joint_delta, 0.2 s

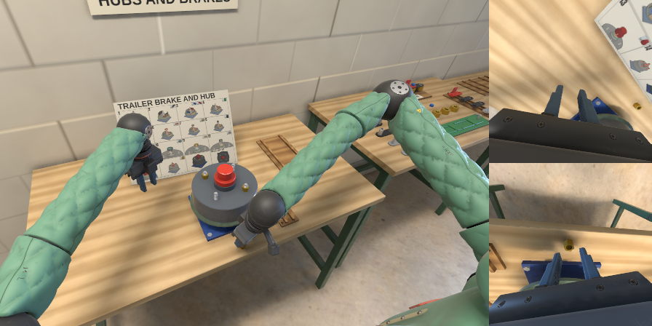R joints 110 5 -102 120 -97 71 -86, 517 237 44, 28 12 -95, -39 92 0, 35. L joints 99 65 -90 100 95 -98 -113, 761 467 122, 0 0 -100, 53 -85 0, 29. Torso joints 493. Base. Camera 98 456 757, 68 -33 -66, -39 -92 6

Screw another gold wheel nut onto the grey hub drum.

R491500492503482490486500 B500500500
